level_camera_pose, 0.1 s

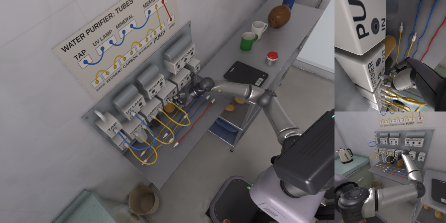R -95 788 540, -99 -6 -13, -5 100 -7, 1, tips 10 30 104, 16 49 105, 6 38 53, -8 36 47. Base. Camera 1786, -13 85 51, 99 15 0
R476697385401494487495600493001t500500500i500500500m500500500r500500500 B500500500

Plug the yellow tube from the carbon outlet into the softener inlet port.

R474696387401494488494600493000t507532482i505467479m500500499
